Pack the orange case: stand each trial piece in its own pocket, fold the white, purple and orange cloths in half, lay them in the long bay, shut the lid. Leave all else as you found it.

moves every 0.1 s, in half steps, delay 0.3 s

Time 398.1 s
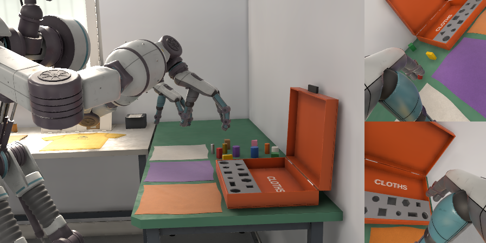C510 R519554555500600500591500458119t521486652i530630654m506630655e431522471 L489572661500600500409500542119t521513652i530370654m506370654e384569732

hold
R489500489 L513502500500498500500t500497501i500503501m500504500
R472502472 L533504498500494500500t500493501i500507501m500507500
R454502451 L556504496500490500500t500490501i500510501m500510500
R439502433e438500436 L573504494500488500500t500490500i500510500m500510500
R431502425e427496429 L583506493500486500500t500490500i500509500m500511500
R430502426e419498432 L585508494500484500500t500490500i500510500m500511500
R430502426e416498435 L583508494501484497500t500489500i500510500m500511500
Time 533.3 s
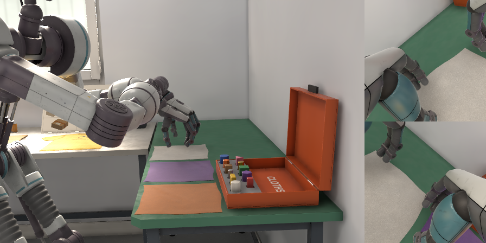C510 R496594655500600499598500518055t521520653i530595654m506596654e448548534 L500594700500600499401501517058t521481653i530403655m506402655e369556741

hold
hold
hold
R499516498 L499516496
R499530498e481528501 L499530496
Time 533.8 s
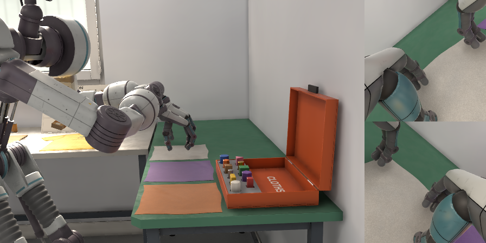C510 R496599663502600500598498518055t521520653i530595654m506596654e444555545 L497599707502600500401502517058t521481653i530403655m506402655e360556739

R501534497e474538504 L499534496
R501526497e476532505 L500526500
R500520500e484520504 L500520500
R498514501 L500514500
R500508500 L500510500
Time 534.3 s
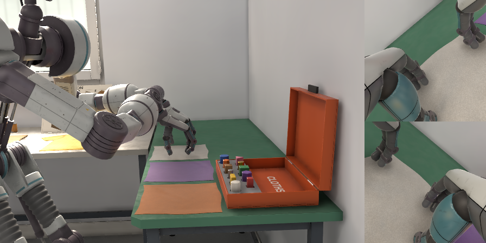C510 R496605662502600500598498518055t521520653i530595654m506596654e441560545 L497605706502600500401502517058t521481653i530403655m506402655e360557738

R500506500 L500506500
hold
hold
R500506500 L500504500
Rt500500501 L500506500t501500500
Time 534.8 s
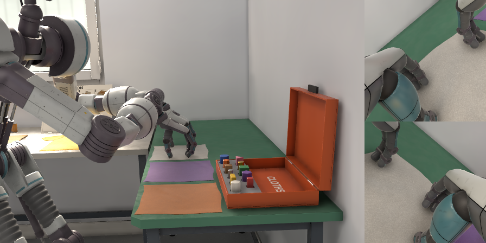C510 R496608662502600500598498518055t521520653i530595654m506596654e439562546 L497607706502600500401502517058t521481653i530403655m506402655e359558737

R500508500
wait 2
Rt500502500i500499500m500499500 Lt501498500i500502499m499502499
Rt500505500i500495500m500495500 Lt501495500i500506500m500506500
Lm500505500
Ri500495500m500495500 Li500505500m500505500
Rt501505500i500495500m500495500 Lt501495500i500506500m500505500
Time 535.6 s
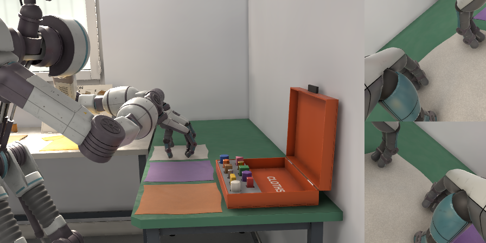C510 R496608662501600500598499518053t521521653i530595654m506595654e439562546 L496608706501600500401501517057t521481653i530404654m506403654e360558737

Rt501506500i500495500m500495500 Li500506500m500505500
Ri500495500m500495500 Lt501495500i500505500m500505500
Rt501507499i500495500m500495500 Lt501494500i500506500m500505500
Rt501508499i500495500m500495500 Li500506500m500505500
Ri500495500m500495500 Lt501498500i500506500m500505500
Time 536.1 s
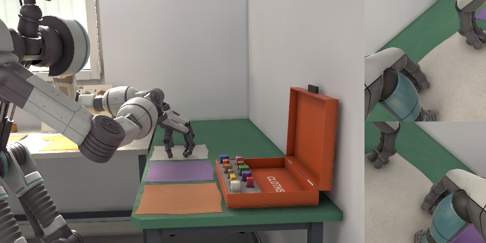C510 R496607662501600500598499518043t521523654i530586654m506587654e439563546 L496608706501600500401501517046t520480653i530413655m506412655e360558737

Ri500495500m500495500 Li500506500m500505500
Ri500495500m500495500 Li500506500m500505500
Rt501508500i500495500m500495500 Li500506500m500505500
Ri500495500m500495500 Li500507500m500505500
Rt500509500i500495500m500495500 Li500508499m500505500
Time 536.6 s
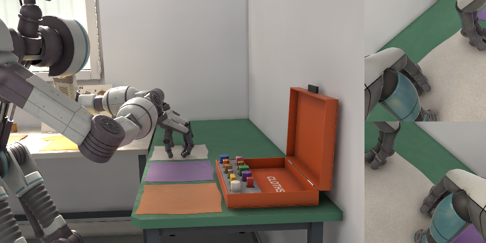C510 R496608662501600500598499518034t521524653i530578655m506579654e439563546 L496608706501600500401501517038t520480654i530422655m506420655e360558737

Rt500511499i500494500m500495500 Li500503499m500505500
Rt500512499i500494500m500495500 Lm500505500
Rt501513499i500494500m500495500 Lm500505500
Rt501511499i500493499m500495500 Lm500506500
Rt501510499i500492499m500495500 Lm500506500
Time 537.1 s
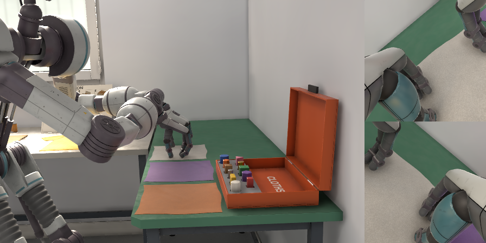C510 R496607663500600500598499518024t521526654i530571655m506571654e439563546 L497607706502600500401502517029t521477653i530427655m506428655e359558737

Rt500510499i500495499m500495500 Lm500506500
Rt500510499i500500499m500495500 Lt500495500i500501500m500503500
Rt500511499 Lt501485498i499508498m500503498
Rt501512499 Lt502474495i499515495m500506496
Rt501513499 Lt503468492i499518493m501509495
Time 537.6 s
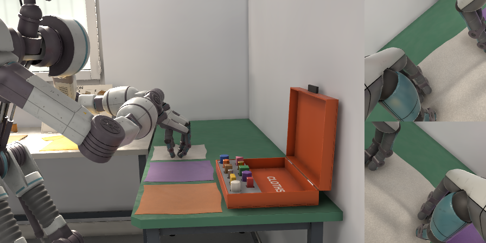C510 R495607663501600501598499518008t521534654i530563654m506562655e439563546 L496608706502600500401502517024t521477653i530427655m506437655e359558737

Rt501514499i500501501 Lt502477494i500513495m501508497
Rt501516498 Li500509497m500506498
Rt501517498 Lt501487495i499510496
Rt501515498i500498500 Lt501485495i499511496
Rt502520494i500491497m500496498 Lt501484495i499512496m501504498
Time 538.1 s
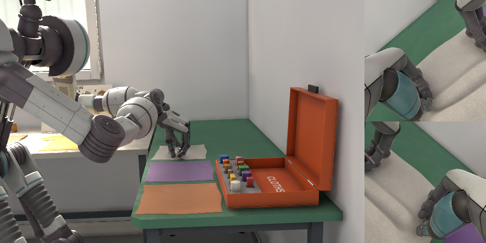C510 R495607663501600501598499518005t521537656i530566655m506561655e439563546 L496608706502600500401502517000t523453650i530441651m507443652e359558737

Rt503530489i499484494m500493496
Rt504534486i499482492m501492495 Lt502483494i499514494
Rm501493496 Li500515494
hold
Lt502481493
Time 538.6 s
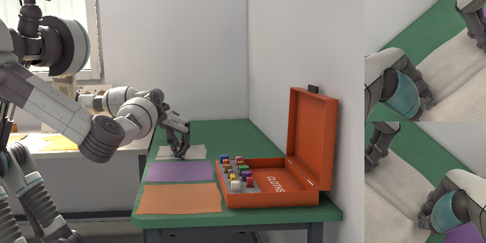C510 R496607663501600501598499518000t521550654i530562654m506558653e439563546 L496608706502600500401502517000t522453651i529440653m506444652e359558737

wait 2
R504500499 L501496502
R504492499 L501488502
R503482501 L503482501i502515493
R500478500 L500478500
R500478500 L498480501
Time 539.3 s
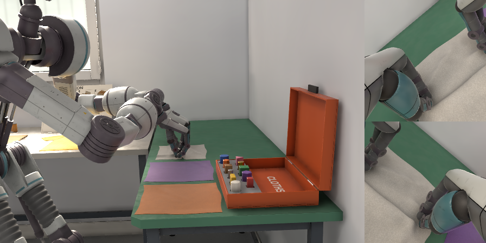C510 R496607662501600500598499518000t521552654i532561654m506558653e439563546 L496607706502600500401502517000t522454651i526441653m506444652e359558737

R500478500 L500480500i494511495
R501478502 L502480499i494510496
R500482500t500500499i498503501m500506502e509488501 L500480500i494511495
R500490500 L500488500i496510494m500499499
R500496500t500501500i498502500m500505501 L500496500i497510494
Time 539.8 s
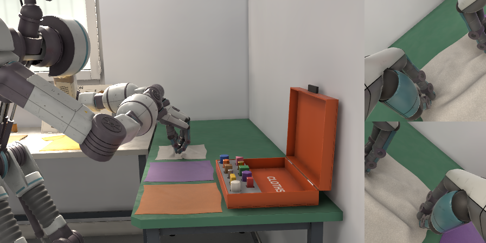C510 R496602662502600500598498518000t521552654i532561654m506558653e440561546 L497601706502600500401502517000t521451650i533443653m506445651e360556739

Rt501509498i499495498m500500499 Lt504484494i499510494m500499499
Rt502507498i500496498m500499499 Lt503492497i499505497m500498501
R500500500t501502499i500498499m499500500 Lt502500500i500501499m499496502
Ri500499499 Lt501508502i501497501m499494503
Rt501502499 Lt500509502i501497501m499494503
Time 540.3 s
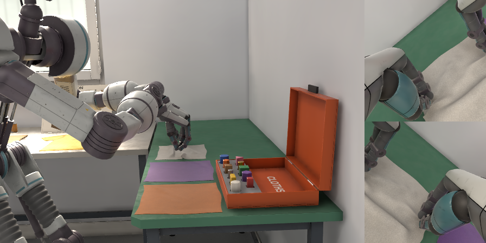C510 R496599662502600500598498518000t520551654i530565655m506564654e441560546 L497599706502600500401502517000t520450650i530441653m506443651e360556739

Rt501503499
Rt501504499i500498500m501500500 Lt501496498i500504498m500501499
Ri500497500 Lt500503501i500498501m500499500
Ri500497499 Lt500500501
Rt501502499i500498499 Lt500501502
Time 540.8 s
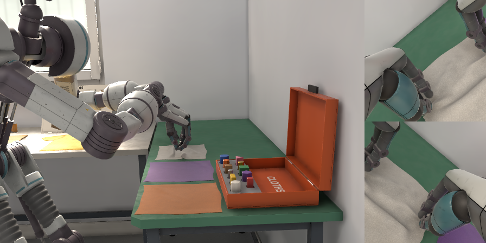C510 R496599662502600500598498518000t520551653i530565654m505564654e441560546 L497599706502600500401502517001t520458652i531437654m505436655e360556739

Lt501497501i499500500
Rt501503499 Lt501496500
Rt501504499i500498499 Lt501497500i499497499m501495500
Rt501497501i500504501m499506501 Lt501501500i500489501m501492500
R500502500t500478502i500516502m499520502 L500502500t500506500i500488500m501490500
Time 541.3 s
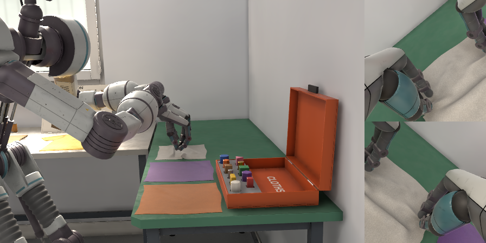C510 R496599662502600500598498518000t520551653i530565655m506564654e441560546 L497599706502600500401502517002t520457653i531435655m505435654e360556739

R501504502t501467501i500536501m500533501 L502504499t500509500i500489499m500489500
R503504501t501468500i499536499m500534499 Lt500511500i500491499m500489500
R503504501t500475499i499523498m501521499 L503504501t500511500i500490500m500489500
Rt500487499i500510499m500512499 Lt500511500i500489500m500489500
R500504500i500503499 L502504499t500511500i500489500m500489500
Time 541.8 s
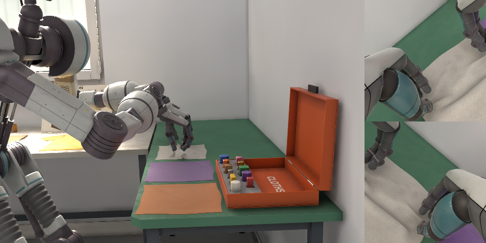C510 R496600663502600500598498518043t521526655i530591657m506590656e441560546 L497600706502600500401502517019t521461653i530422654m506422654e360556739

Lt500511500i500489500m500489500
R500504500 L500504500t500511500i500489500m500489500
R501502502 Lt500511500i500489500m500489500
R501504502 L503504501t500511500i500490500m500490500
L503504501501500502500
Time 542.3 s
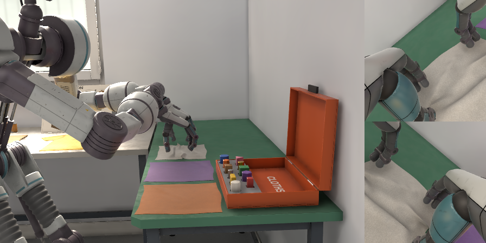C510 R497601663502600500598498518077t521509654i530607654m506607655e441560546 L497600706502600500401502517050t521477653i530407654m506406654e361556739

R503504501 L502504499
R503502501501500502500 L502502499
R500502500 L502502499
R500502500 L501504502
R502504499 L501504502
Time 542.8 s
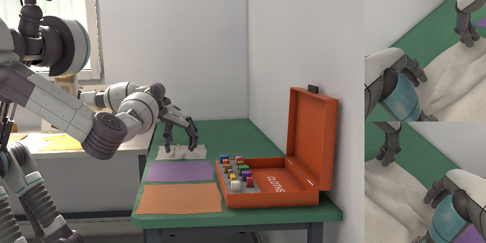C510 R497601663502600500598498518078t521509654i530607654m506608655e441560546 L498601706501600500401501517077t521491653i530394654m506393654e361556739

R503504501 L502504499
R503504501498500501500
L502504499
R500502500
R500504500 L500504500
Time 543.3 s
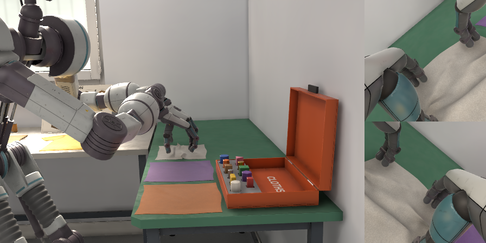C510 R497602663501600500598499518078t521509654i530607654m506608655e441560547 L498602706501600500401501517077t521491653i530393654m506393654e362557739

R501504502
L503504501
R501502502
R502504499 L502504499
R502508499 L501508497
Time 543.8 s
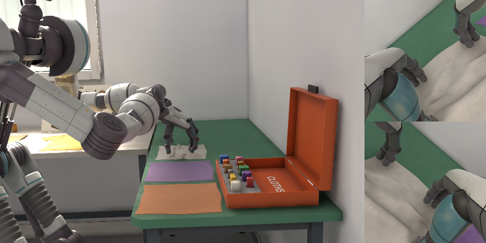C510 R498603663500600500598500518078t521509654i530607654m506608655e440561547 L498603706501600500401501517077t521491653i530393654m506393654e362557739

R500514500 L500514500
R500516500 L500516500
R500516500 L500514500
R502512499 L500512500
R500510500 L500510500
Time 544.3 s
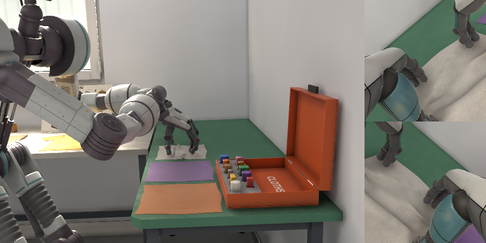C510 R498605663500600500598500518078t521509654i530607654m506608655e440561548 L499605706501600500401501517077t521491653i530393654m506393654e362557739

R500506500 L500506500
L500504500
R500504500
hold
Rm500499500
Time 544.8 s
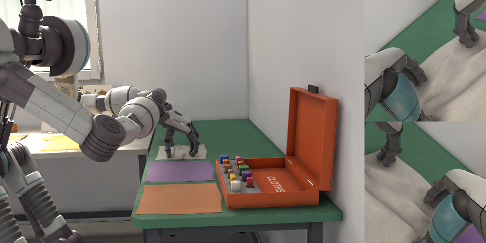C510 R498608663501600500598499518078t521509654i530607654m506608655e439562548 L499608706501600500401501517077t521491653i530393654m506393654e362558738

Lt501501501
Ri500498500 Lt501497501i500501500m500501500
Rt500504500i500495500m500496500 Lt501493500i500505500m500504500
Rt500508500i500492500m500492500 Lt501490500i500508500m500508500
Rt500511500i500490500m500489500 Lt500489500i500510500m500510500
Rt500511500i500489500m500488500 Lt500502500i500511500m500511500
Rt501511500i500495501m500488500 L503504501i500510500m500510500
Rt501510500i500496501m500495500 Lt501496500i500501500m500499500
Rt501497500i500496500m500495500 Lt501490500i500501500m500499500
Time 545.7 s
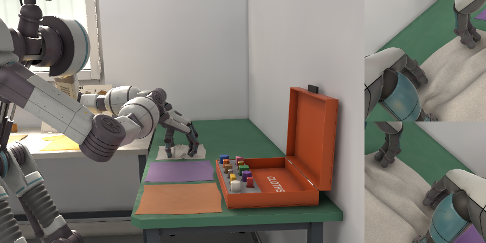C510 R498608663501600500598500518067t521513653i530599654m505602655e439562548 L498608706500600500401500517065t521486653i530401655m506400654e362558738

Rt501502499m500498499 Lt501488499i500502499
Rt501507499i500494499m500496499 L501504502500498500500
Rt501508499i500495499m500496499 Lt500491499i500504499m500503499
Lt500493499
Rt501507500i500497500m500497500 Lt500494500i500503500m500503500
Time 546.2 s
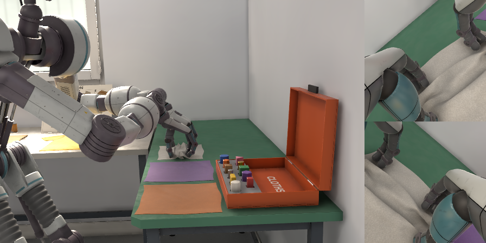C510 R498608663500600500598500518052t521518653i530590655m506592655e439562548 L498608706500600500401500517056t521483653i530408654m506406654e362558738

Rt500506500i500497500m500497500 Lt500494500m500503500
Rt500507500i500497500 Li500502500
Ri500497500m500497500 Lt500494499i500503500m500503500
Lt500494499m500503500
Rm500498500 Li500503500
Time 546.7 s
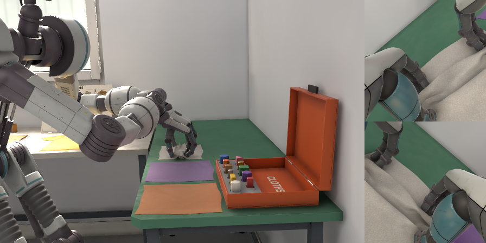C510 R497608663500600500598500518040t521523653i530583654m506586654e439562548 L498608706500600500401500516045t521477653i530412654m506410654e362558738

Ri500499500m500498500 Lt501495500m500502500
Rt500503499
Lt500498500m500501500
Rt500502500 Lt500499500
hold
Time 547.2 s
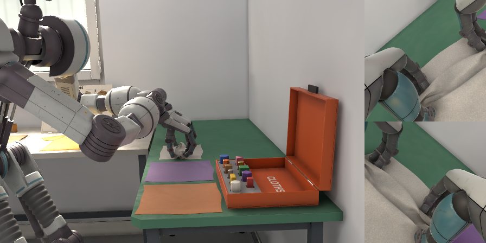C510 R498608663500600500598500518036t521525653i530581654m506582654e439562548 L499608707500600500401500516037t522472653i530416654m506414654e362558738

Rt500503500i500499500 Lt500498500m500501500
Rt501507499i500496499m500498500 Lt500496500i500502500m500502500
Lt500495500i500503500
Rt501507499m500498500 Lt500495499m500502500
Ri500498500m500498500 Lt500494499i500503500m500502500
Rt500504500i500498500 Lm500502500
Rt500504500m500498500 Lm500502500
Rt500505500i500498500m500497500 Lt501497500i500502500m500502500
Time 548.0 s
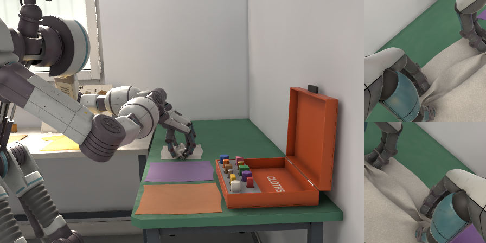C510 R498608663500600500598500518028t522531652i530577653m506581654e439562548 L498608707500600500401500516032t521470653i530419654m506416654e362558738

Rt500505499i500498500 Li500502500
Rt500503500i500500501m500499500 Lt501499500i500501500m500500501
Rt499489502i500515503m500514502 L500504500t500513503i500487503m500486502
R500506500t500473503i500536504m500533503 L498506501t500528504i500471503m500470503
Rt500459500i500541502m500539501 Lt500540501i500457501m500464501
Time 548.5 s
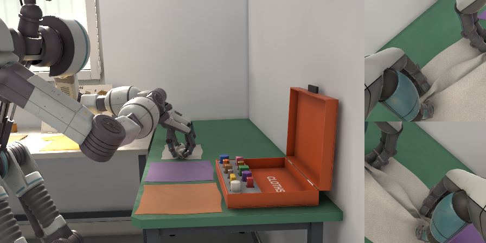C510 R498608663500600500598500518022t522534653i530575653m506578654e439562548 L499608706501600500401501516025t521465652i530420654m506419654e362558738

Rt501463498i500540498m500531499 Lt501537498i500460497
Rt500472495i500530494m500529496 Lt501534494i500480496m500479496
R502508499t500483495i501522494m500524496 Lt500523494i500496499m500482497
Rt500492497i501514495m500518496 L500506500t500511496m499483497
Rt500502501i501506498m500508498 Lt499506497
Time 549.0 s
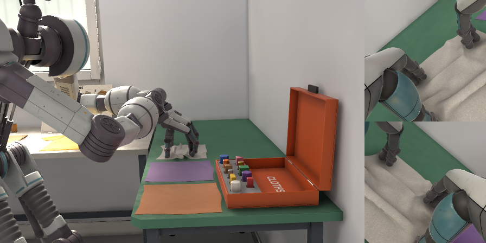C510 R497607663501600500598499518095t522498654i529615657m506613656e439563548 L498607706501600500401501516096t521499655i530378656m506386656e362558738

Rt500506502i500495501m500497501 Lt499493502i500505500m500505500
Rt500508503i500490504m500490503 Lt499489504i500506501m500512502
Rt499508503i500490504m500489503 Lt500490504
R498502501t500507502i500494502m500491502 L498504501i500503500m500506501
Rt500506502m500496502e503496497 Lt500497501
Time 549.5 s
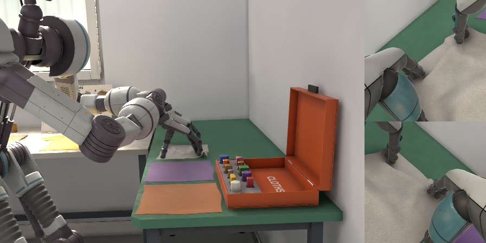C510 R497608663500600500598500518119t522485651i530633652m506635652e439563548 L498608706501600500401501516119t521516651i530376655m506375653e362559738

Rt500507502i500497501m500497501
Rt500510502i500495501m500496501 Lt500499500i500499500
Rt500510502
Rt500509502i500496501m500495501 L498504501
R500506500
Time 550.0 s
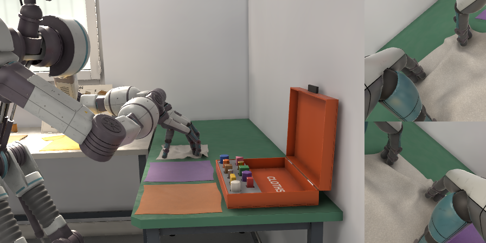C510 R497608663501600500598499518114t521492654i530624655m506630654e439562547 L498608706501600500401501516110t521510653i530380655m506381654e362558738

Rt501504501i500499500m500496500
Rt501504501
hold
R499506498i500501500 L498504501
Rt501502500m500499500
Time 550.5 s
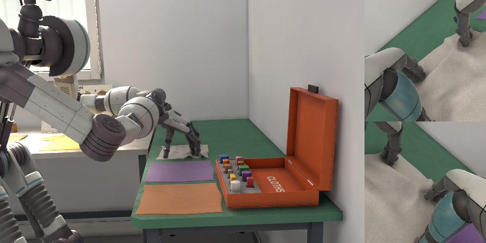C510 R497608663501600500598500518106t521496655i530620656m506628655e439562547 L498608706501600500401501516110t521510653i530379655m506381655e362558738

Rt501501500i500501500
R500506500i500501500
Rt501500500 L498506501
Rt500499499i500502499
hold
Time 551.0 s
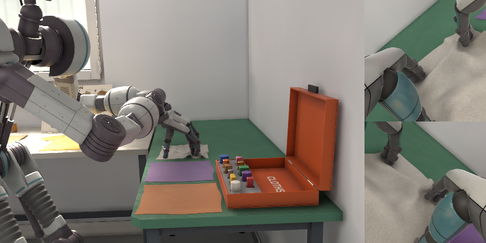C510 R497608663500600500598500518107t521496654i530621656m506627654e439562547 L498608706501600500401501516110t521510653i530379655m506381655e361558738

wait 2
Rt501500500
R497504499500500500500
hold
R500504500
hold
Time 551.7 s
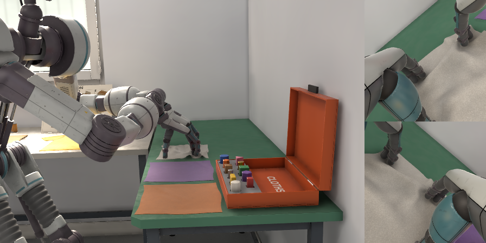C510 R497608663501600500598499518109t521495653i530623655m506627654e439562547 L498608706501600500401501516110t521510653i530379655m506381654e361558738

Rt500499500
R500500500t500501500i500498500m500498500 L498500501t500497501i500502500m500504500
R500482500t501506501i500496500m500496500 L498482501t500493502i500504501m500505500
R500468500t501510502i500493501m500495501 L498468501499500498500t500489503i500507501m500505500
R503468501t500511502i500493501m500495501 L502470499t500489502i500507501m500504500
R504480500t500495499i500503499m500499500 L504480500
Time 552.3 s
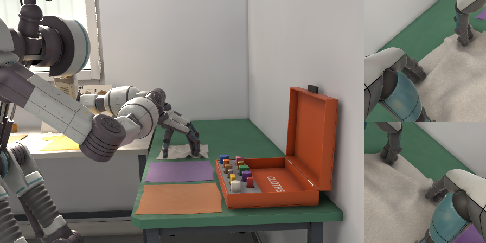C510 R497608663501600500598499518108t521495653i530622655m506627654e439562547 L498608706501600500401500516108t521509653i530379655m506383655e361558738

R506486500t500495498i500502499m500497500 L508484499t500509498i500495499
R509484501t500498498i500498499m500495500 L510484498499500503500t500508498i500498499m500504500
R509482501t500506499i500492500m500491500 L511482500t500502498i500502499m500507500
R509482501t500509500i500490500m500490500e511486500 L511480500t500493499i500508499m500510500
R508482499t500510500i500490500m500489500 L508482499t500492499i500509499m500511500
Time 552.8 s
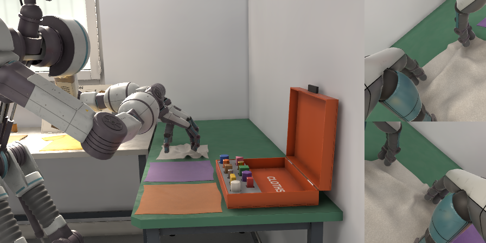C510 R498601663501600500598499518099t521500654i530619655m506621655e441560547 L498601706501600500401501516091t521499655i530386656m506388654e362557739

R506488500t500511500i500490500m500489500 L506488498t500491500i500510500m500511500
Rt500510500i500490500m500489500 Lt500491500i500510500m500511500
Rt500510500i500489500m500489500 Lt500490500i500511500m500511500
R500500500t500509500i500489500m500489500 Lt500490500i500511500m500506500
Rt500509500i500489500m500489500 Lt500490500i500511500m500505500
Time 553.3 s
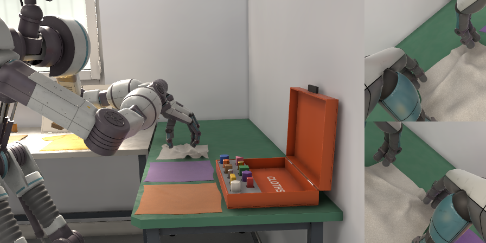C510 R500597663501600500598499518072t522512653i530604655m506605655e443558548 L501597706500600500401500516076t521495653i530395654m506403655e366555741

Rt500509500i500494500m500490500 Lt500490500i500511500m500504500
Rt500509500i500494500m500494500 Lt500489500i500505500
Rt500503500m500496500 Lt500489500i500504500
Rt500503500 Lt500498500i500503500m500502500
Rt500503499i500496499m500497499 Lt501495499i500506499m500503499
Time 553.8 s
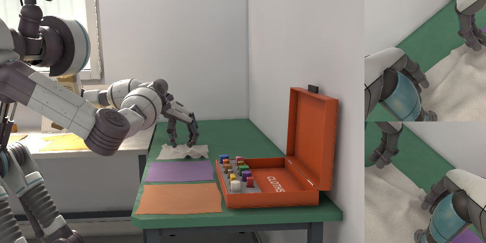C510 R500597663501600500598499518040t522526653i530588655m506588655e443557548 L501597706500600500401500516046t521480654i530412655m506414655e366555741

Rt500502500i500499500m500500499 Lt500498500i501500500m499500500
R503506501 L502506499t500497500i501500500m500499500
R504514500m500501500 L504514500t500494499i500502500m500501500
R506518500i500501500 L506518500t500498500i499499500m500499500
R507516502 L506516500
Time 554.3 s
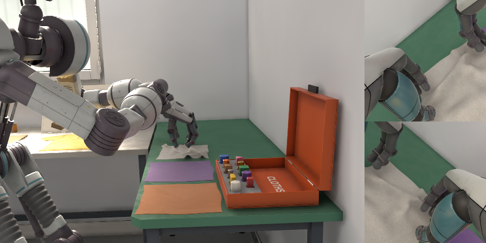C510 R500597663501600500598499518029t522533653i530582654m506583654e443558548 L501597706500600500401501516031t522470653i530419654m506418654e366555741

R507514502 L506514498
R507516502 L504516499t500501500i500499500
R506516500 L504516500
R504516500501500502500 L504516500501500502500
R503516501 L504518499
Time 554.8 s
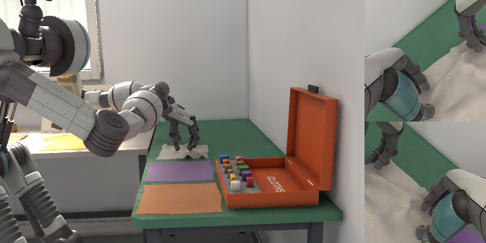C510 R501601663501600500598499518031t522532653i530584655m506584654e442559548 L502601706500600500401500516030t521467653i529417654m506416654e367556740

R503518501 L502518499
R500518500 L500516500
R499514498 L500514500
R500510500 L500512500
R500508500e502496499 L500508500
